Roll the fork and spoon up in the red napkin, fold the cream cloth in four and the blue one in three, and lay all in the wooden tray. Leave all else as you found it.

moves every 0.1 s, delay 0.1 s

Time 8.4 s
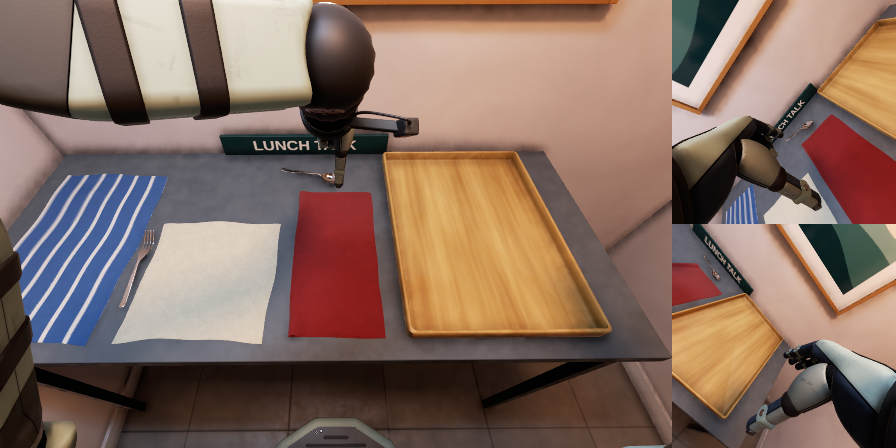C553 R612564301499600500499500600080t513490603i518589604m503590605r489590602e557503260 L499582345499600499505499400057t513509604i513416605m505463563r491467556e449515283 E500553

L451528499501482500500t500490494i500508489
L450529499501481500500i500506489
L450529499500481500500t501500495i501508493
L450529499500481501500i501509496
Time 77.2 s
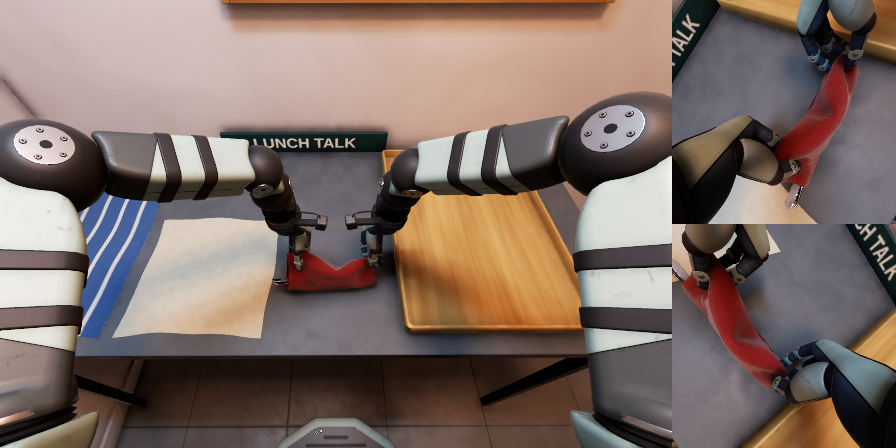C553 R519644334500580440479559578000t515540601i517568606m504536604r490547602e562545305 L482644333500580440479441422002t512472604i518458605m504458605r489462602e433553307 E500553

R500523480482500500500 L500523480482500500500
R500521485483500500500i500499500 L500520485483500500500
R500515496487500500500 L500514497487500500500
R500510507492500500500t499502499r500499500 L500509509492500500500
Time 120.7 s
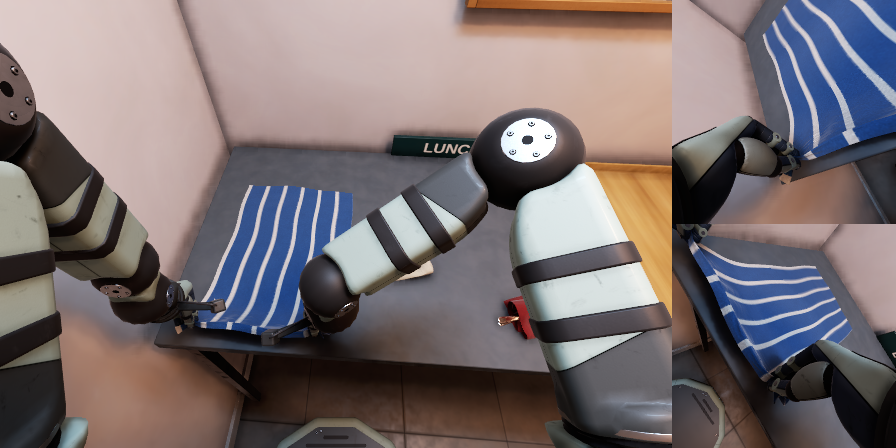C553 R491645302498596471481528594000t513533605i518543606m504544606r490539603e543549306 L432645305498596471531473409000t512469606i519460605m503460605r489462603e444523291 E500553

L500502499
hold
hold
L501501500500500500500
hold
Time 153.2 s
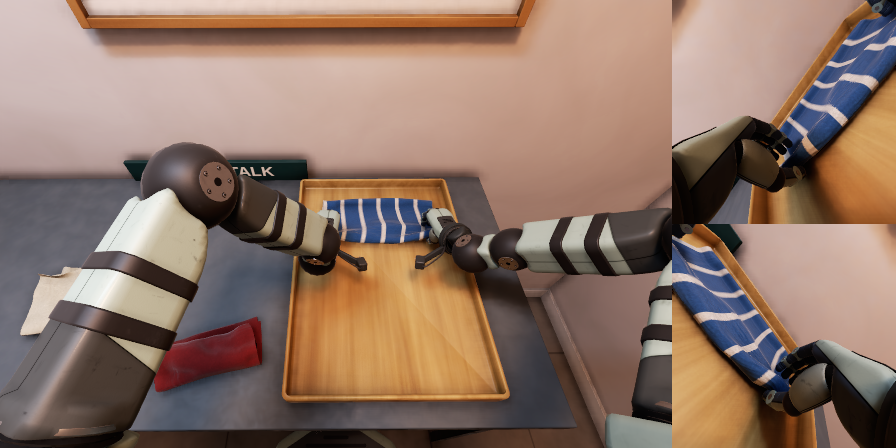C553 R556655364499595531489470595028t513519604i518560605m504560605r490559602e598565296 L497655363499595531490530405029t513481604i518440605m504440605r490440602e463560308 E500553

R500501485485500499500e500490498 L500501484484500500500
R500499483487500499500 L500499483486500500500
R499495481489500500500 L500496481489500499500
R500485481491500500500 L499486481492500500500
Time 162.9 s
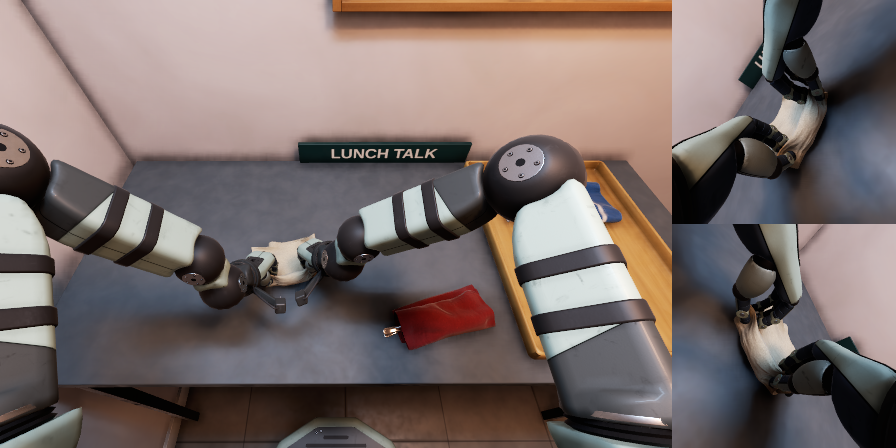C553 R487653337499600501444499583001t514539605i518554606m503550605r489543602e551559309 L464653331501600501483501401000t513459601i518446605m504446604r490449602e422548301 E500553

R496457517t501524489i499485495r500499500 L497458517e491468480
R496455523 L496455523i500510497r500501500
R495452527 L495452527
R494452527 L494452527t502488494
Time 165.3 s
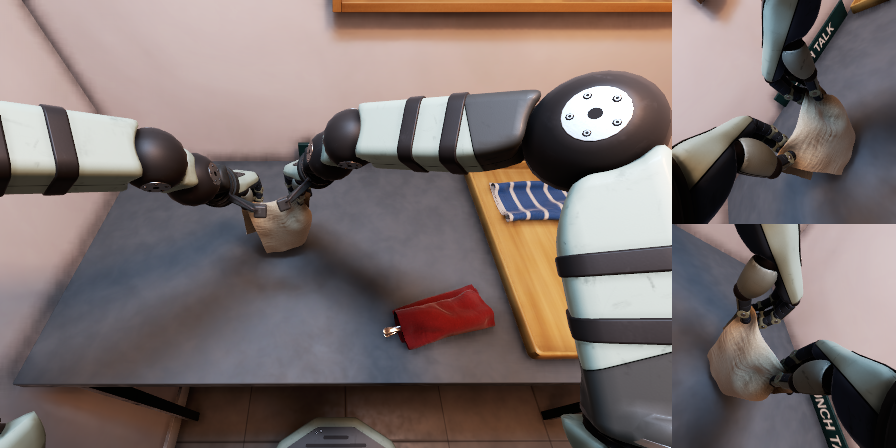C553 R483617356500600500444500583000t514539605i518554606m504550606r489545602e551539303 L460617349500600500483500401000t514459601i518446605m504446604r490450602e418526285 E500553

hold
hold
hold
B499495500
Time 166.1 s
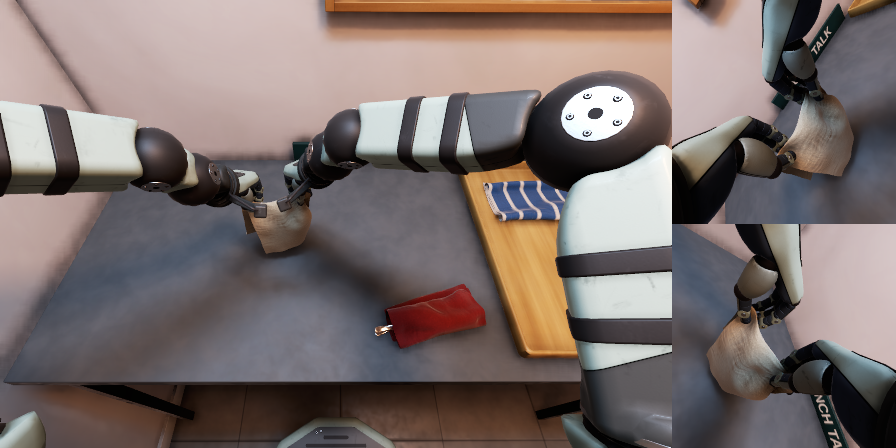C553 R484617356500600500444500583000t514539605i518554606m504550606r489545602e550539303 L461617349501600500483500401000t514459601i518446605m504446604r490450602e417526286 E500553

B494448500
B493441500
B493436500
B492433500
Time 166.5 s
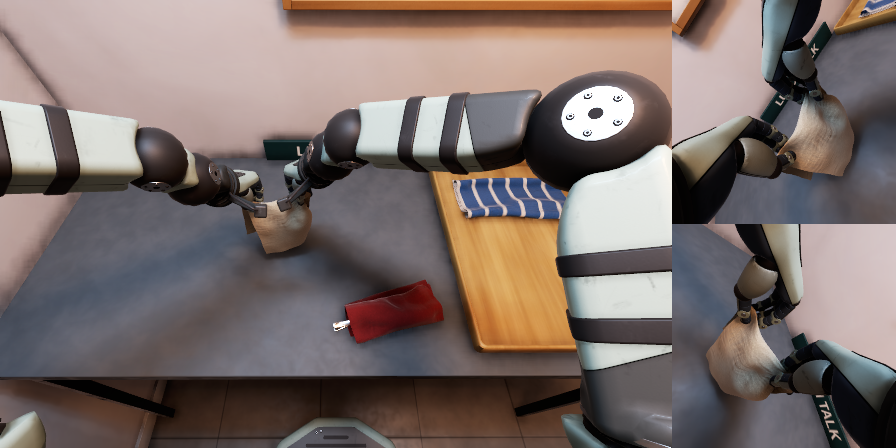C553 R484617356500600500444500583000t514539605i518554606m504550606r489545602e548539303 L461617349501600500483500401000t514459601i518446605m504446604r490450602e415526286 E500553

B492431499
B492430499
B492432500
B492436500
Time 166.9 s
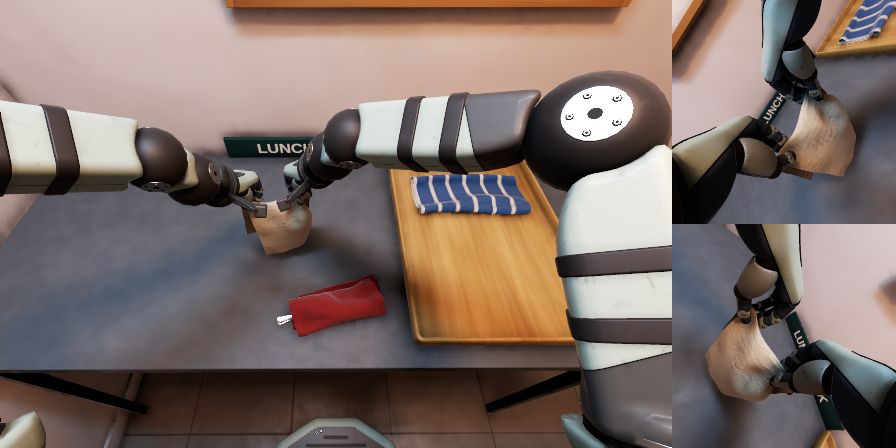C553 R483617356500600500444500583000t514539605i518554606m504550606r489545602e547539303 L460617350500600500483500401000t514459601i518446605m504446604r490450602e414526286 E500553

B493441500
B494446500
B495454500
B496463500
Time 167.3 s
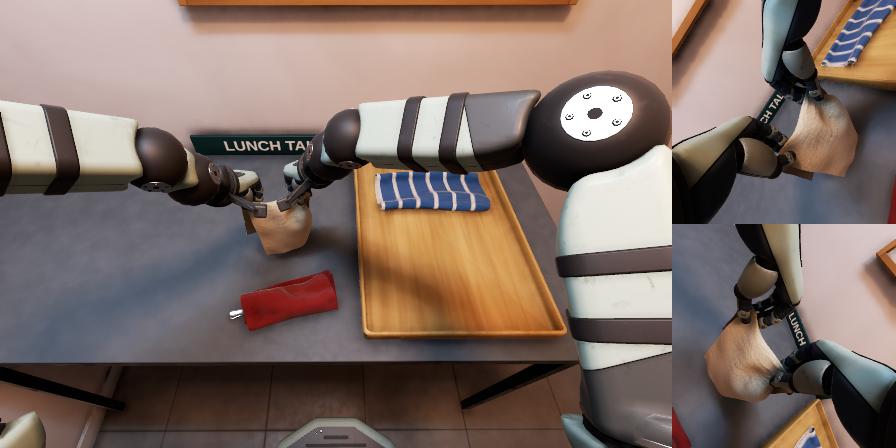C553 R483617356500600500444500583000t514539605i518554606m504550606r489545602e548539303 L460617350500600500483500401000t514459601i518446605m504446604r490450602e415526286 E500553

B497474500
B498484500
hold
hold
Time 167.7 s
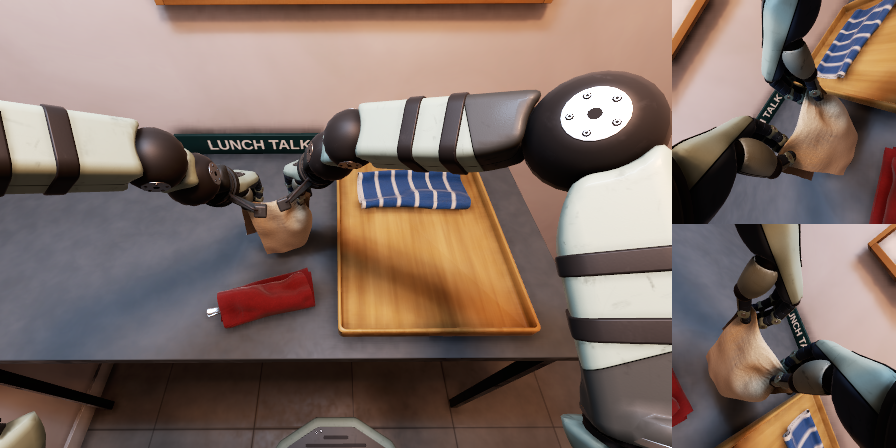C553 R483617356500600500444500583000t514539605i518554606m504550606r489545602e549539303 L460617350500600500483500401000t514459601i518446605m504446604r490450602e417526286 E500553

hold
hold
hold
hold
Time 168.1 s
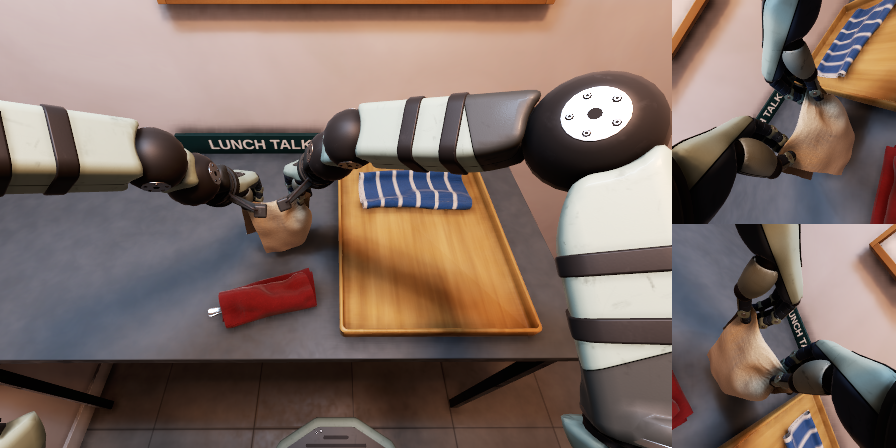C553 R483617356500600500444500583000t514539605i518554606m504550606r489545602e551539303 L460617349501600500483500401000t514459601i518446605m504446604r490450602e418526285 E500553

hold
hold
hold
hold
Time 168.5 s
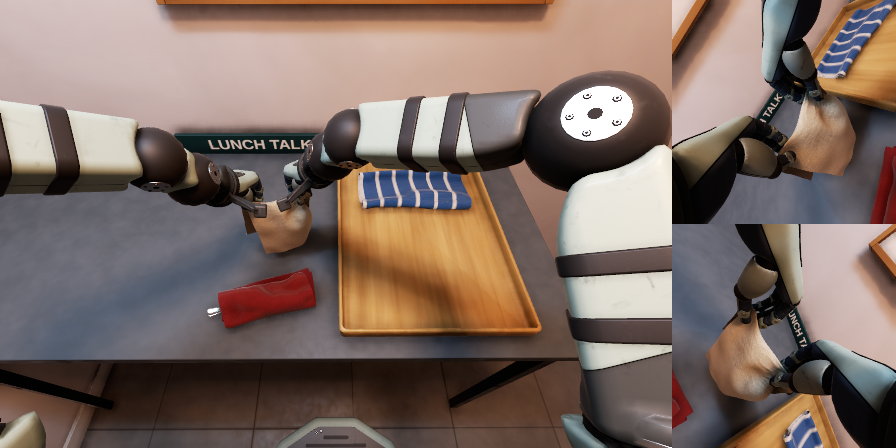C553 R483617356500600500444500583000t514539605i518554606m504550606r489545602e551539303 L460617349500600500483500401000t514459601i518446605m504446604r490450602e418526285 E500553

hold
hold
hold
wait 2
R516491496 L516491496
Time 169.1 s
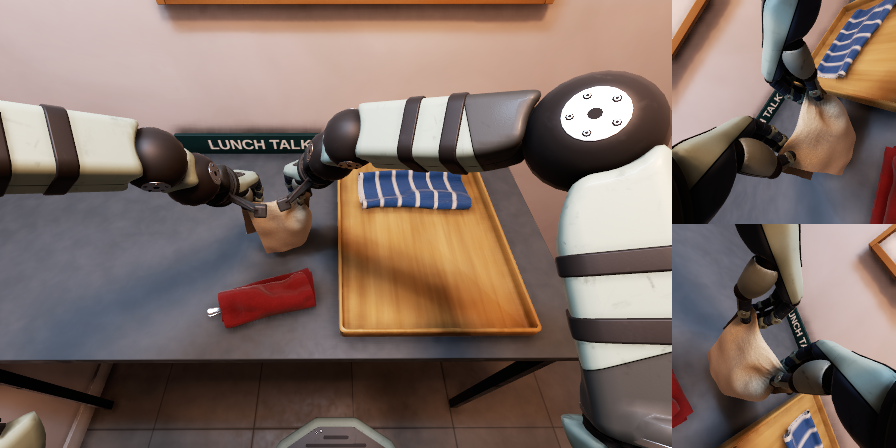C553 R483617356500600500444500583000t514539605i518554606m504550606r489545602e551539303 L460617350500600500483500401000t514459601i518446605m504446604r490450602e418526285 E500553

R533483493t501521491i499486496m500492497 L533483493t501490495i499509497m500503499
R546481487499501500500t500519492i499487496 L546481488499501500500t501492496i499508497
R550486481498503500500t500518492i499488496m500493497 L549486483498503500500t501493497i500507498m500502499
R548493477497504500500t500517493i500488496 L547493480497504500500t501494497
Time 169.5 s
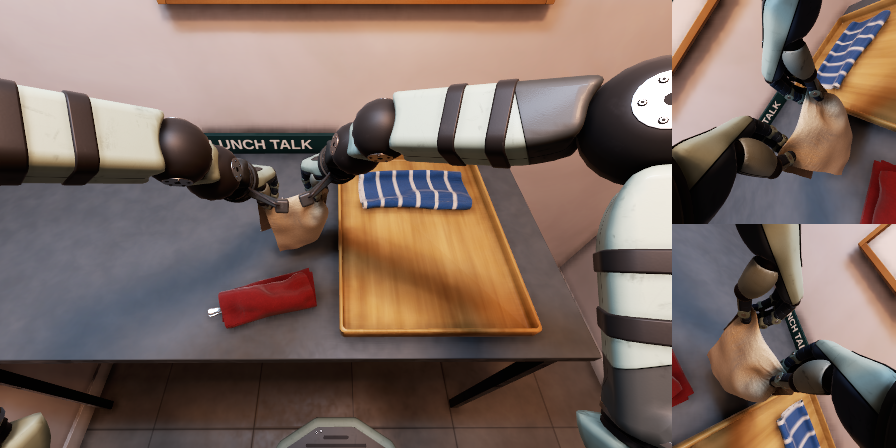C553 R494612354500600500444500583000t514539605i517553606m504549606r489544602e561534300 L471612347501600500483500402000t513459601i517446605m504446604r490450602e426522285 E500553

R546498473497505499500t500516493i500489496 L545498477497505500500t501494498i500506499m500502500
R546501471496505499500t500516494m500493498e542496481 L545501476496506499500t500495498
R547501471496506499500i500490497e543499478 L546501476496506499500
R547501471496505500500t500516494 L546502476496505499500
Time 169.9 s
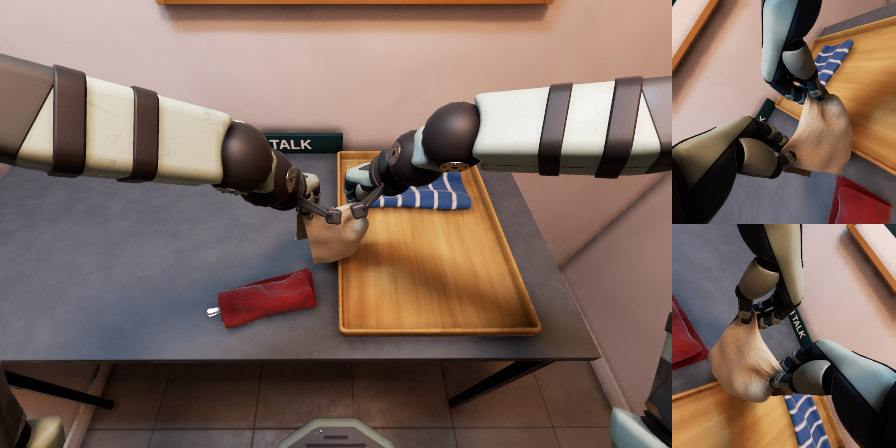C553 R514610343500600495450504586000t514539605i518553606m503549606r489544602e579530292 L490610339500600496476496403001t513460602i518446605m504446605r490450602e439519286 E500553

R546501471496505500500 L546501476496505500500
R546501471496505499500 L546501476496505499500
R545502472496505499500r500498500 L544503476496506499500
R541509477495505499500 L539510481495505499500
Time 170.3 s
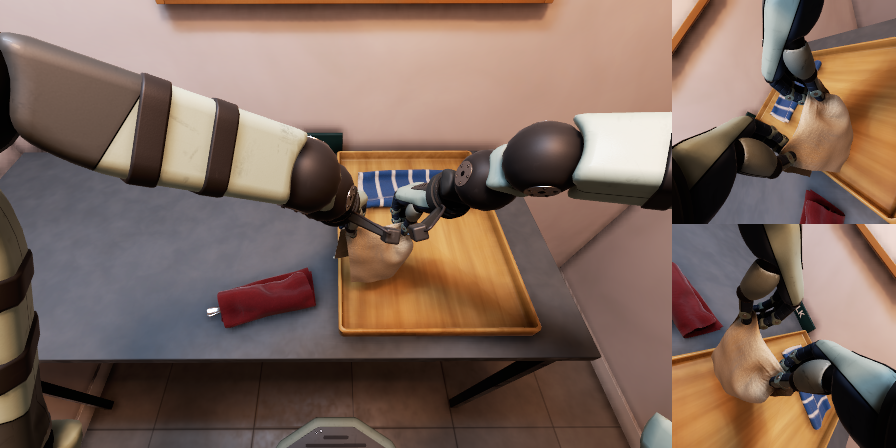C553 R533610331500600490456509590000t514538605i518553606m503549606r489544602e596531280 L509610329500599490469490405001t513460602i517447605m504446605r490450602e452518286 E500553

R534519484493504499500 L533518488494504500500
R520528500492502499500 L519528502493502500500
R507533516492501499500 L506534516493501499500
R499533527493500499500 L498533528494500499500
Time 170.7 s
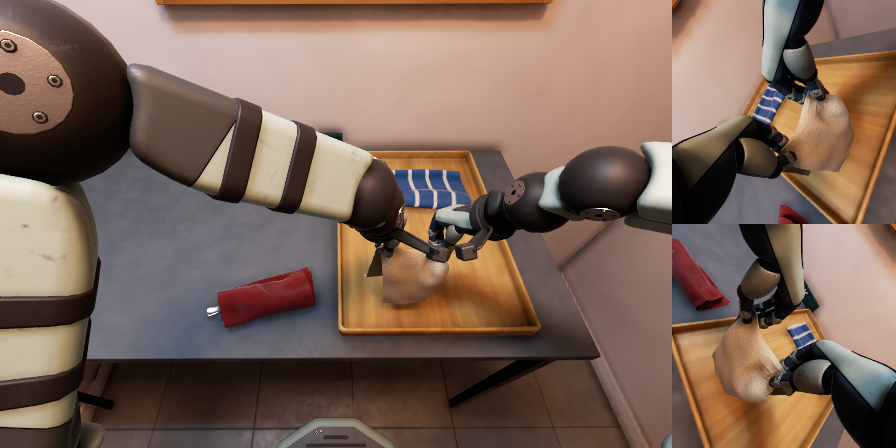C553 R547617325500598482461517591000t514538605i518553606m503549606r489543603e605536275 L523617325499598481464482409001t513460602i517447605m504446605r490450602e462523290 E500553

R497529532494500500500 L496529533494500500500
R498528533496500500500e483517530 L498528533495500500500
R500530531496500500500 L499530531496500500500
R500532531496500500500 L499532531497500500500
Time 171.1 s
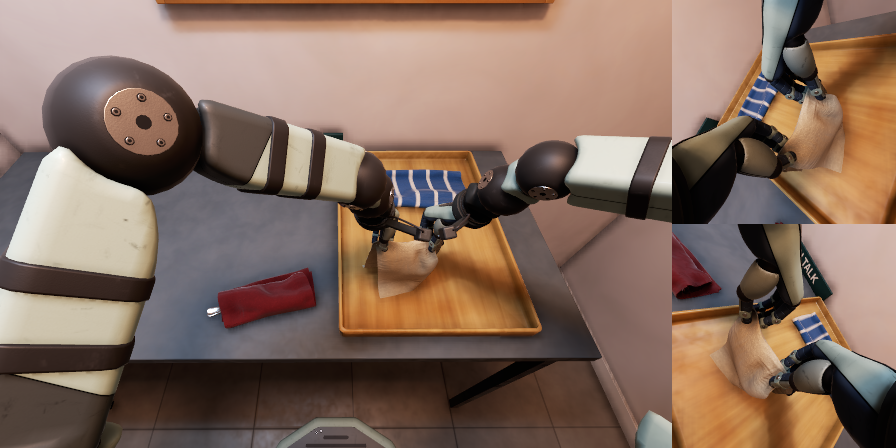C553 R547629337500596472462526589000t514538605i518553606m503548606r489543603e599542286 L523629336500596472463474411001t513460602i517447605m504446605r490450602e465536298 E500553

R499532531496500500500 L498532531497500500500
R498530531497500500500 L497531532496500500500
R499528530497500500500 L498528530496500500500
R499525529498500500500 L499525529
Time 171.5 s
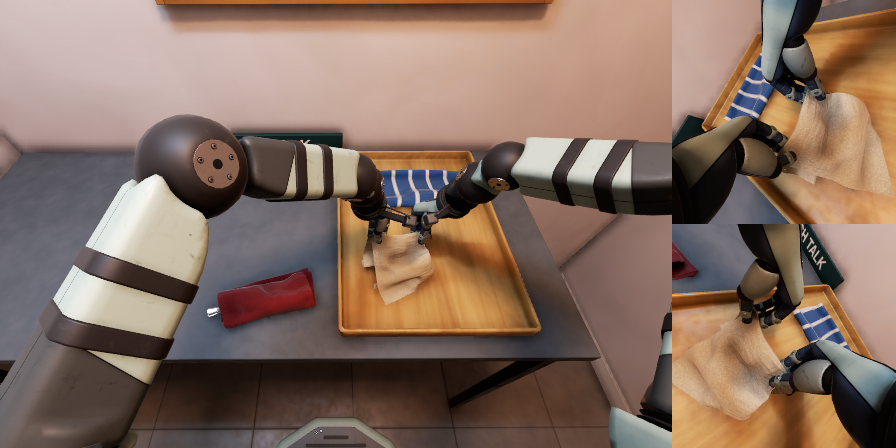C553 R547642350500594466461531587000t514538605i518553606m503548606r489543603e590551298 L523642350500594466463469412001t513460602i518447605m504446605r490450602e469551304 E500553

R500522528498500499500 L500522528499500500500
R499518527 L499519527499500500500
R499516524499500500500 L499516524
R499510515 L499509515
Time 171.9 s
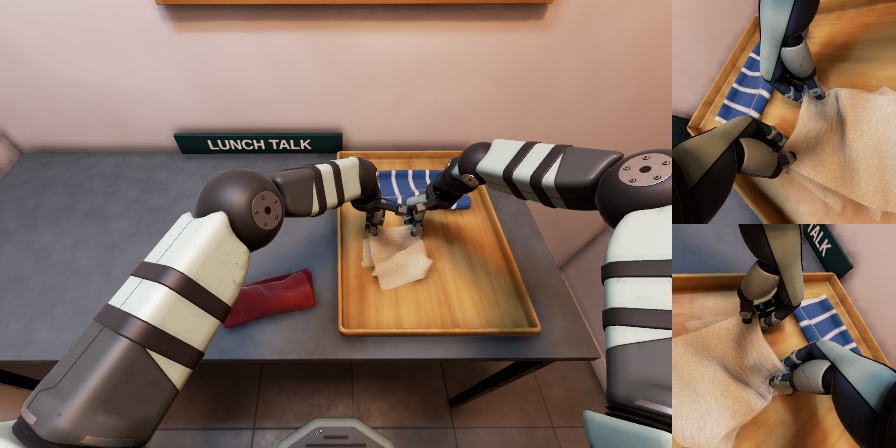C553 R547652362501593463462535586000t514538605i518553606m503548606r489543603e579560305 L523652362500593463463465414001t513460602i518447605m504446605r490450602e475568305 E500553

hold
R500500499501501500500
hold
hold
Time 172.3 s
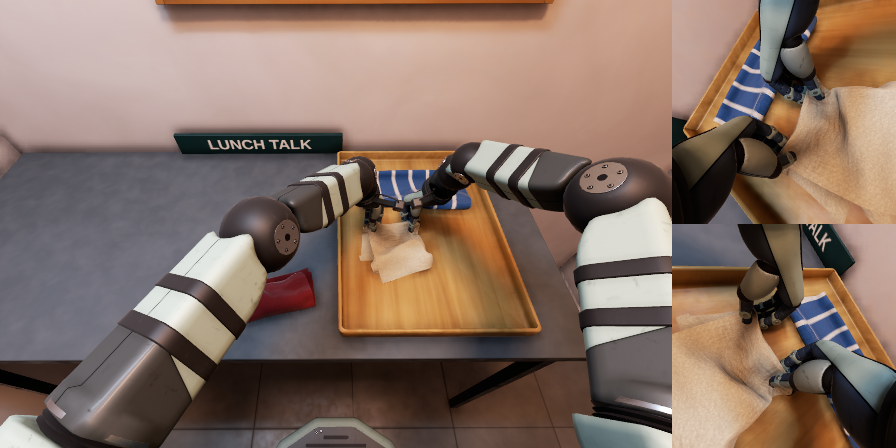C553 R547654366500593462462535585000t514538605i518553606m503548606r489543603e575564307 L523654366500593463463465414001t513460602i517447605m504446605r490450602e478576304 E500553

hold
hold
R499500499 L498500499
R498499499
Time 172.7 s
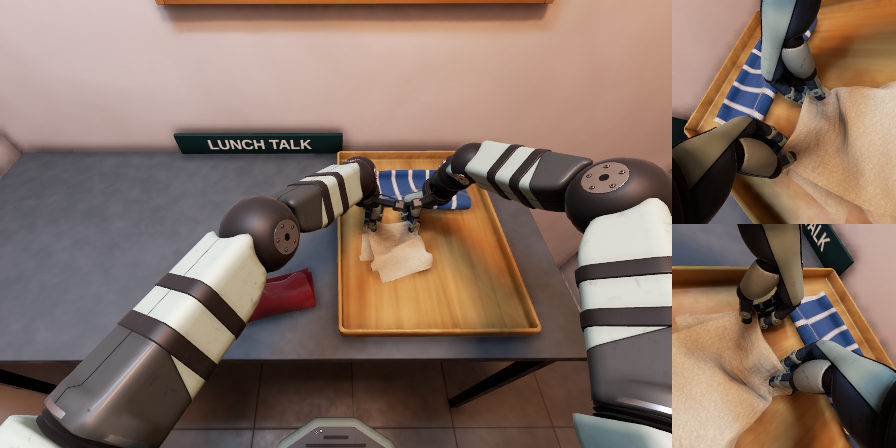C553 R547654366500593462462535586000t514538605i518553606m503548606r489543603e576564307 L523654366500593463463466414001t513460602i517447605m504446605r490450602e478576304 E500553

L498500499
hold
hold
R500501499 L499500499
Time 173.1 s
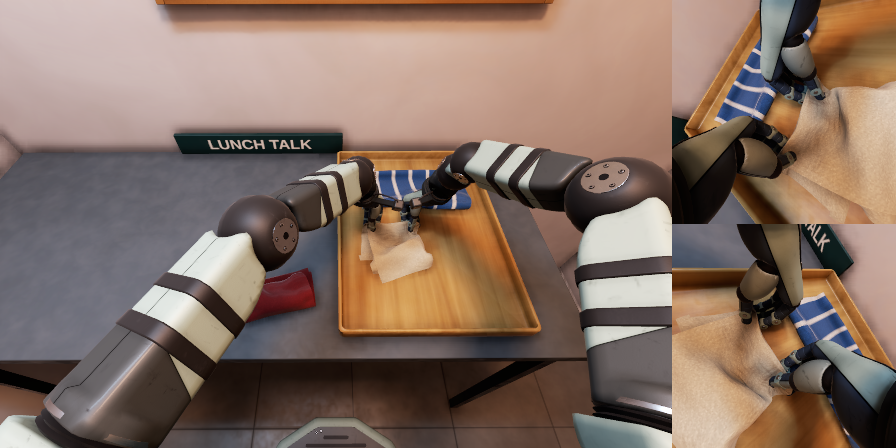C553 R546654367500593463462535586000t514538605i518553606m503548606r489543603e575564307 L522654366500593463463466414001t513460602i517447605m504446605r490450602e478575304 E500553

Rt500515494i499490497 Lt500495498
Rt499508497i499493498m500498498r500503500 Lt500501500i500503499m500500499r500498501
R500500500t498493500i499501499m500505499r501508500 Lt499512502i500498500m500496500r500494501
Rt498482499i500507499m500511499r500518500 L499500499t499520502i500494500m500493500r500490500
Rt499479499i500509500m500512500r501514500 Lt499519502i500492500m500494501
Rm500508500r500509499 Li500495500
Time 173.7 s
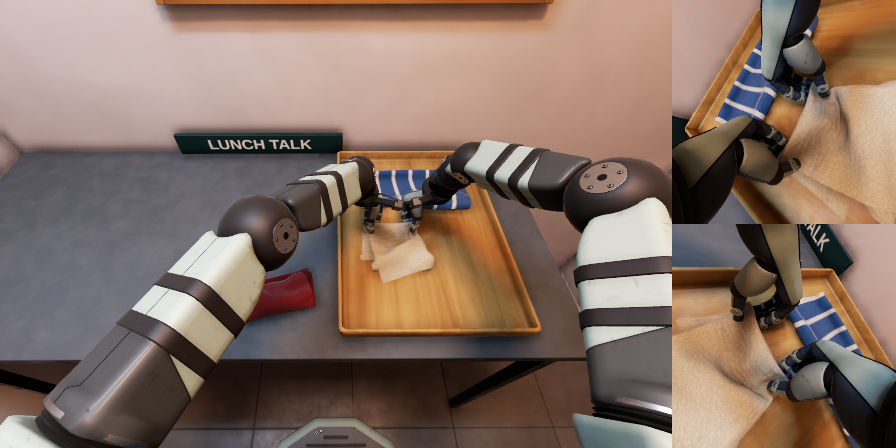C553 R546654367500593463462535586014t513529605i518556605m503556605r489555603e575564307 L522654366500593463464466413019t513474604i518443605m504442605r490442602e478575304 E500553

Rt500493500i500503500r500503499 Lr500498500
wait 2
R499500499
hold
L499500499
R499499500 L499500500
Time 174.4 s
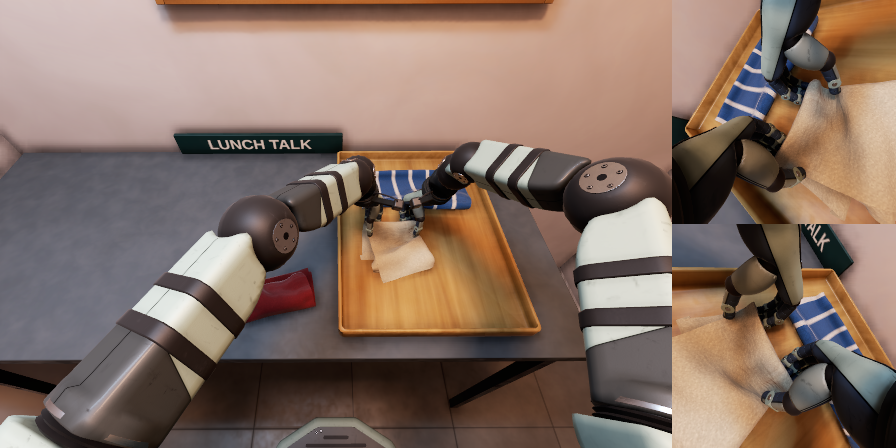C553 R546654367500593463462535586030t513518605i518561605m503561605r489561602e575564307 L522654366500593463463466414030t512482604i518440605m504440605r490439602e478575304 E500553

R499498504503500500500 L499498504502500500500
R500496508506500500500 L500496508505500500500
R500490509509500500500 L499490509509500500500
R499483506510500500500 L499483506511500500500
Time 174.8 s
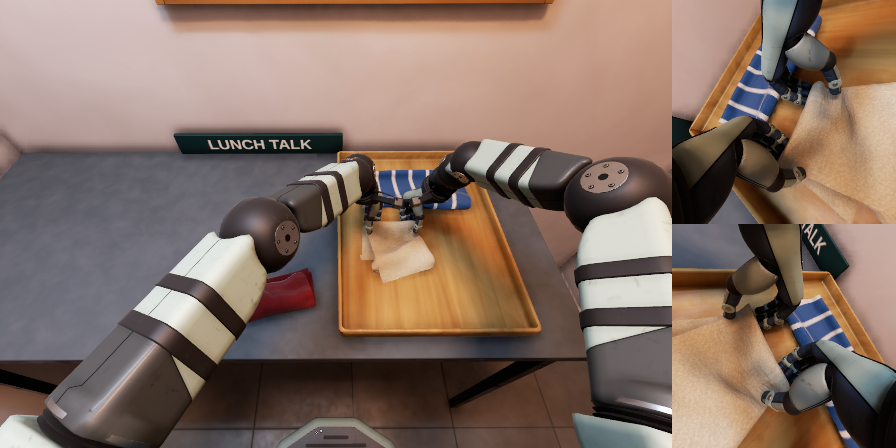C553 R546653369500594466462531587030t513518605i518561605m503561605r489561602e576563307 L522653368500594466464468412030t512482604i518440605m504440605r490439602e478576304 E500553

R500475498511499500500 L499475498511499500500
R501472488510498500500 L501472487509498500500
R504478475507496500500e530481481 L504477471507496500500e487458497
R507489464504493500500 L507489457504493500500e491465494
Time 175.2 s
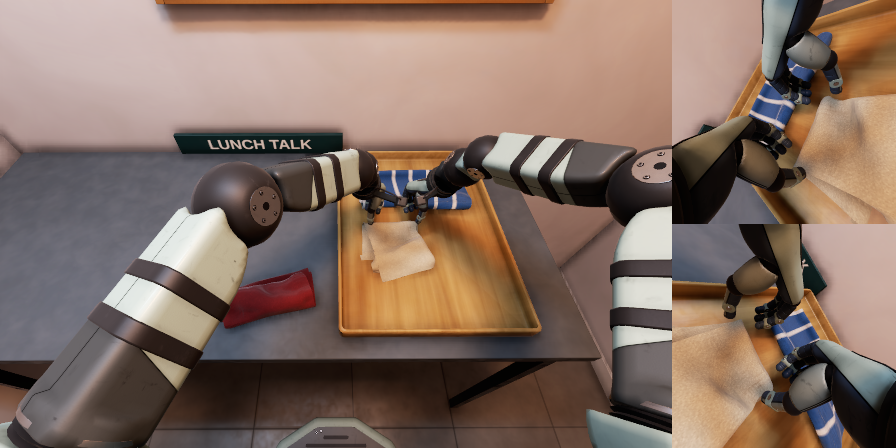C553 R547644369500598480461518590030t513518605i518561605m503561605r489561602e583556303 L522644368500598480465481408030t512482604i518440605m504440605r490439602e474561304 E500553

R509498458502491500500 L509498449502491500500
R508501455502490501500 L509502447501490500500
R507502457501491501500 L508503449501491500500e503488494
R506502462501492500500 L507502455501492500500e500498499
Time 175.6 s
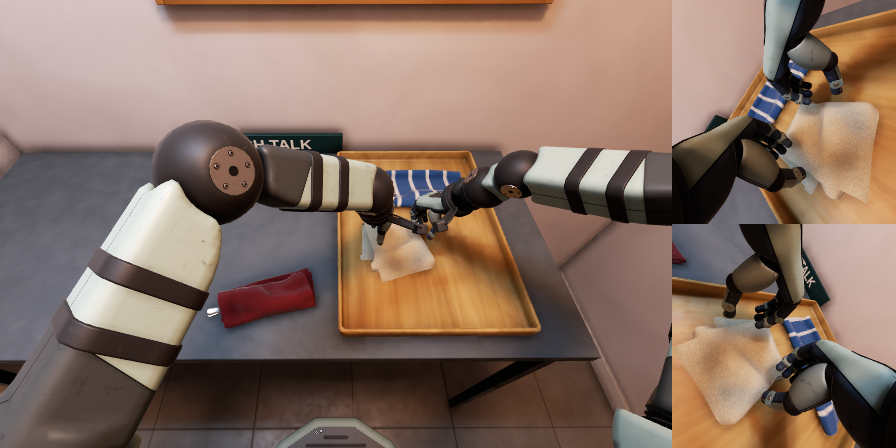C553 R550641353502599485450514586030t513518605i518561605m503561605r489561602e596551294 L526641350502599485476486404030t512482604i518440605m504440605r490439602e473548302 E500553

R503502477500495500500 L504501473e499502501
R501502491 L501502489e500502501
hold
L499501499500500500500
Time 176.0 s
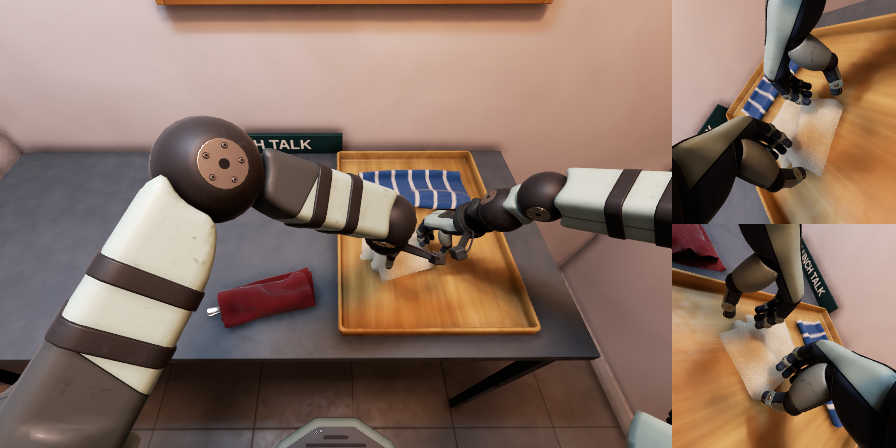C553 R551642344502599487444512582030t513518605i518561605m503561605r489561602e602550288 L528641338503599487483487402030t512482604i518440605m504440605r490439602e473548302 E500553

hold
hold
hold
R499500499
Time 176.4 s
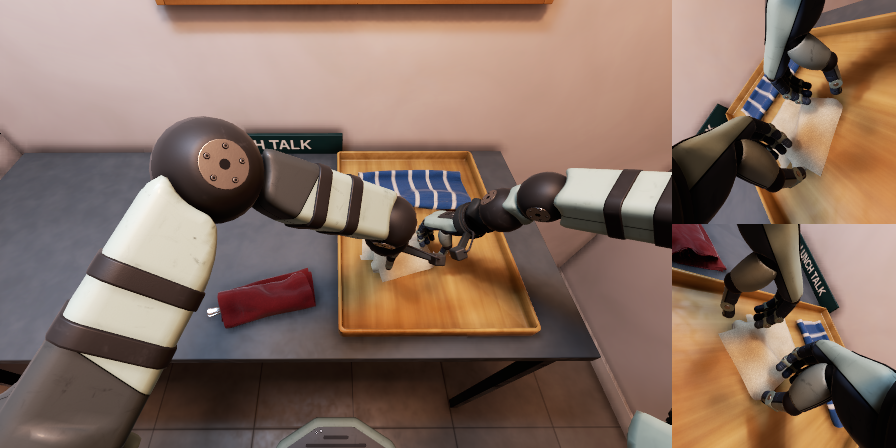C553 R552642344502599486444513582030t513518605i518561605m503561605r489561602e602551288 L528642338503599487483487402030t512482604i518440605m504440605r490439602e473548302 E500553

R492499498501500500500t500498500i500502500m500502500r500503500 L491500497501498500500t500503500i500497500m500497500r500497500
R479498495503501500500t500494500i500506500m500506500r500506500 L475498493502495501500t500506500i500493500m500493500r500493500
R465496492504503500500t500491500i500509500m500509500r500509500 L459496489503493501500t500509500i500490500m500491500r500491500
R457495490505504501500t500489500i500510500m500510500r500511500 L449495487504491501500t501511500i500489500m500489500r500489500
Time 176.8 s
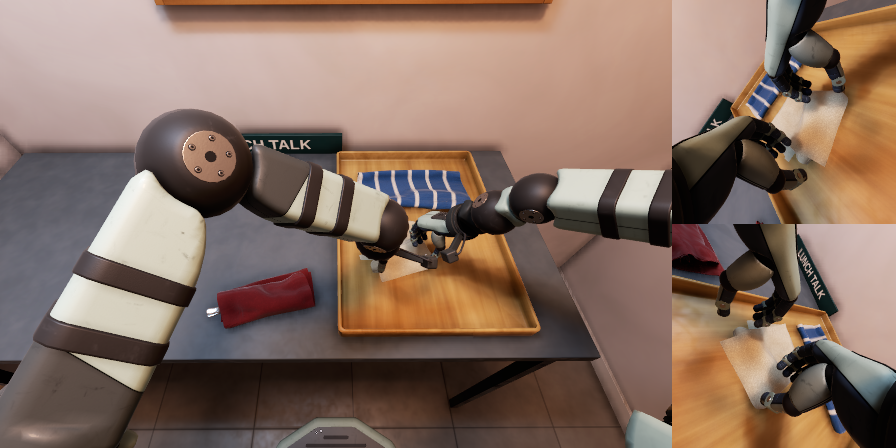C553 R546641342502599489445511583037t513514605i518565605m503565605r489565602e601550289 L521641336502599489487489401038t512486604i518435605m504435605r490435602e470546302 E500553

R454495489505503501500t500488500i500511500m500511500r500511500 L446496486505491502500t501512500i500489500m500489500r500489500
R454496489505503501500t500488500i500511500m500511500r500511500 L446496487505491502500t500512500i500489500m500489500r500489500
R455497490504503501500t500488500i500511500m500511500r500510500e469496518 L448497487504492502500t500512500i500489500m500489500r500489500
R455499490504503501500t500489499i500511500m500511500r500509500e466498518 L448499487503493501500t500511499i500490499m500489499r500491500
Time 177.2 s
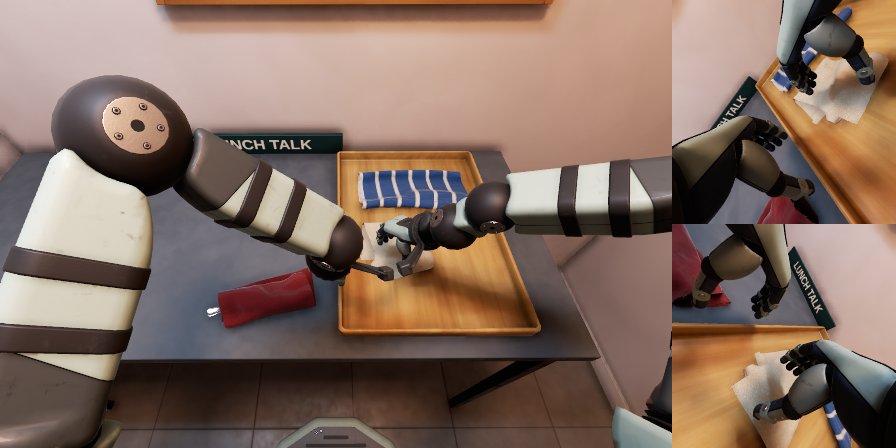C553 R528639339501600495449504586066t512500605i518579605m503578605r489579602e591547295 L500639331502600496500496400066t513500605i518421605m503421606r489421602e460539301 E500553

R456500490503502500500t500491498i500509499m501510500r500509500e462498517 L448501487502494501500t500509499i500492499m500491500r500493500
R456501490502501500500 L449502487502496501500m500494500r500494500
R457503490502501500500r500504500 L450503487502497501500e464498499
R457505490 L450504487
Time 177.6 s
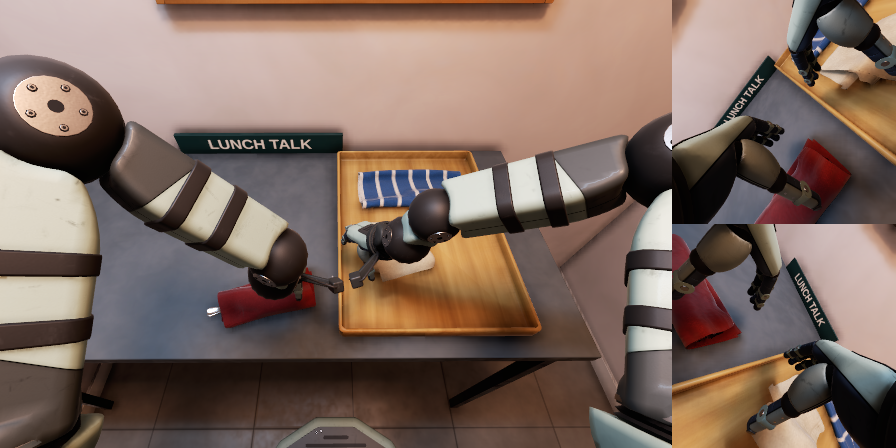C553 R510639335500600499451501587080t512490603i518589604m504590606r489589602e576546302 L479639326500600500507500400081t512510603i518411604m503411605r489411602e448535300 E500553

R458506491 L451506488500499501500
R458506491 L451506488
R460506491500500501500 L452506488
R462506492 L454506489e435512478
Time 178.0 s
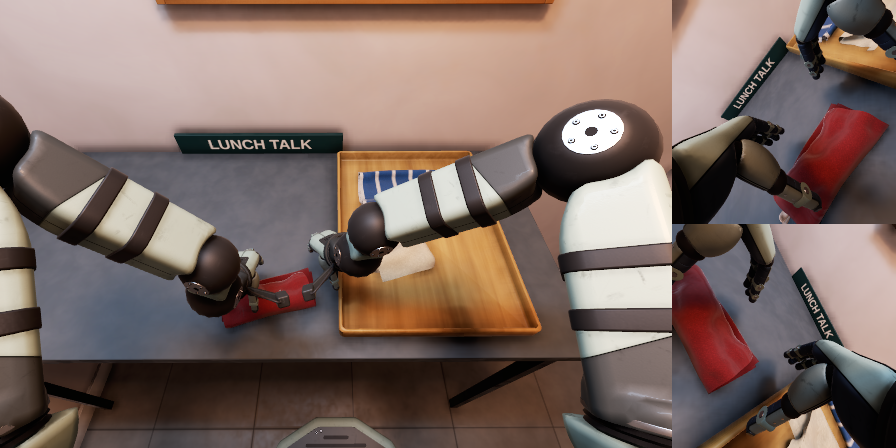C553 R492641332500600500452500588080t512489603i518590604m504590606r489590602e557547306 L458641321500600500508500400081t512511603i518411604m503410605r489410602e429536298 E500553

R470504493 L464505491e445513477
R485503496 L481503495e471508486
R497501498 Le493502496
hold
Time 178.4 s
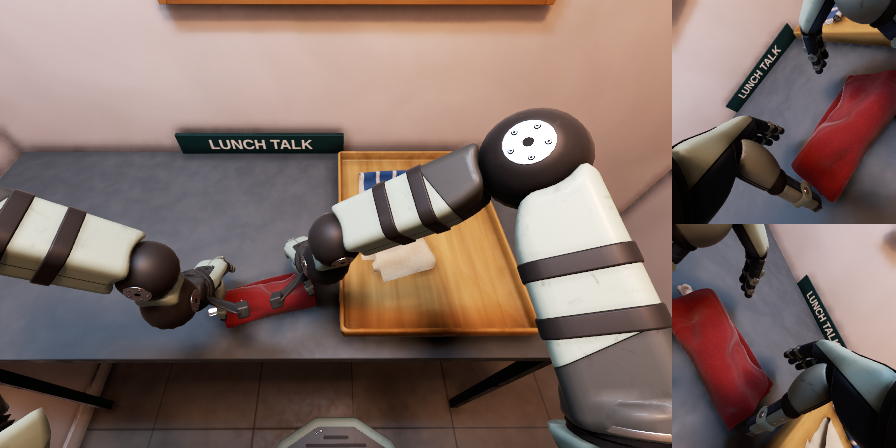C553 R483643330500600500452500588080t512489603i518590604m504590606r489590602e547549307 L447643319500600500508500400081t512511603i518411604m503410605r489410602e409541291 E500553

hold
hold
R500513497500501500500 L500513498
R502526496500502500500 L501526497501501500500
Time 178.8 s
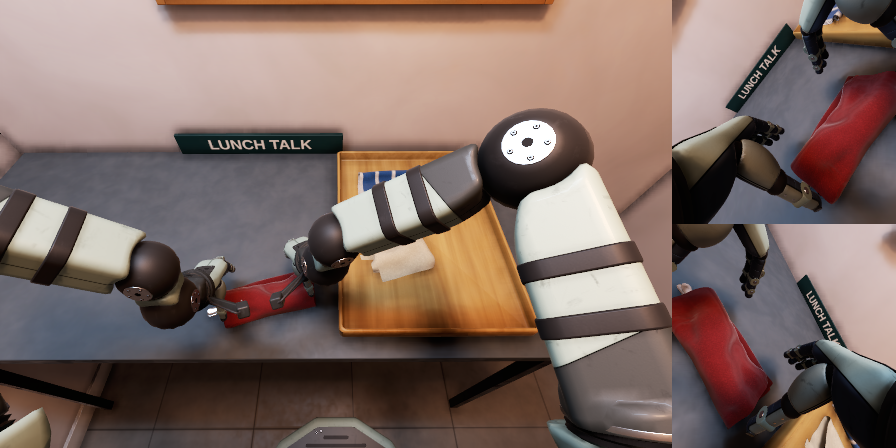C553 R482643330499600500452500588080t512489603i518590604m504590606r489590602e546549307 L447643319500600500508500400081t512511603i518411604m503410605r489410602e408541291 E500553

R502531496e495523506 L500530498
R501526498501501500500e497521505 L500526499501501501500
R501523498 L500523498
R501521498 L500521498e495522504
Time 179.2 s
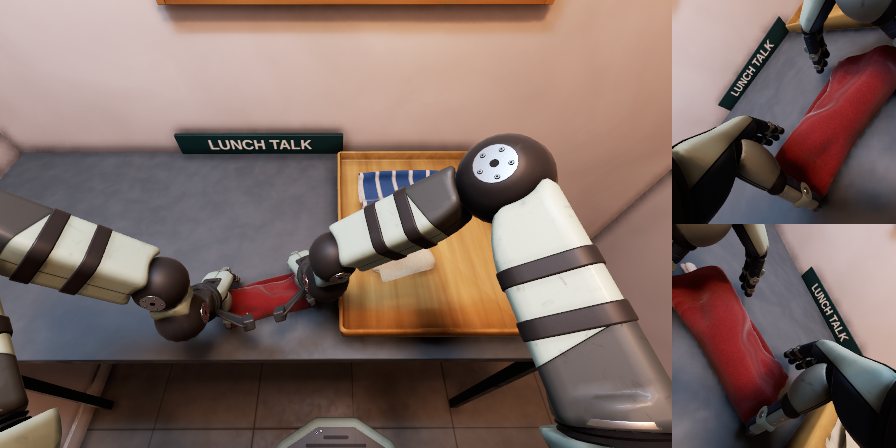C553 R483655329500600500454500589080t512489603i518590604m504590606r489590602e544558309 L447654318499600501507501400081t512511603i518411604m503410605r489410602e408550295 E500553

R500513499 L500513499
hold
hold
hold
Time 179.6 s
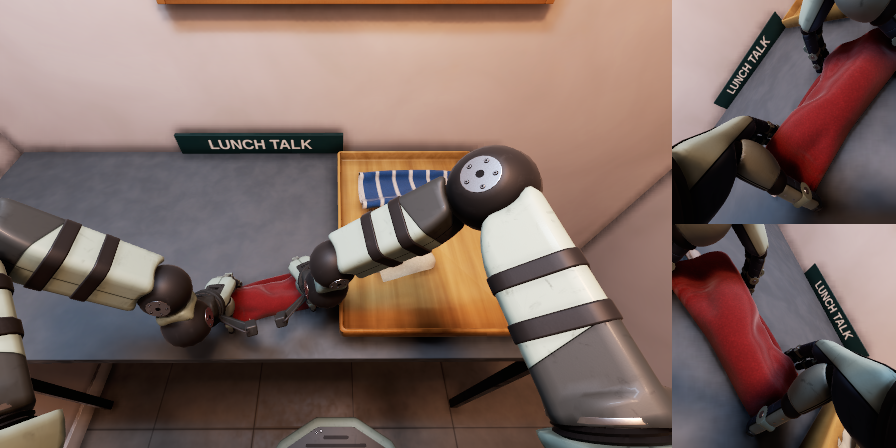C553 R483659329500600501454499589080t512489603i518590604m504590606r489590602e542562309 L447659318500600501507501400081t512511603i518411604m503410605r489410602e407556296 E500553

hold
hold
L502501500
hold
hold
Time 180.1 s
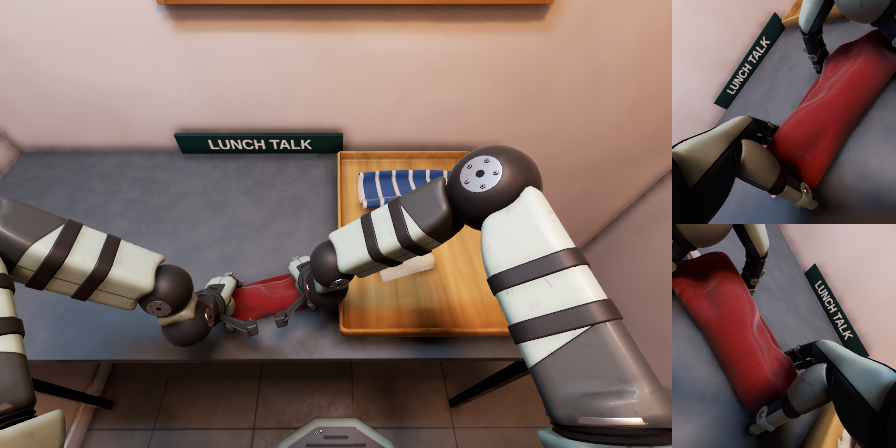C553 R483659329500600501454499589080t512489603i518590604m504590606r489590602e542562310 L447659318500600501507501400081t512511603i518411604m503410605r489410602e407556296 E500553

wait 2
Rt500508501i500494501m500496499r500496500 L501500499t500492501i500503501m500503500r500504500
Rt500510501i500492501m500495499r500495500 Lt500490501i500505501m500505500r500505500
Ri500493501m500495500r500495500
Rt500506500i500494500m500494500r500495500 Lt500494500i500505500m500505500r500504500
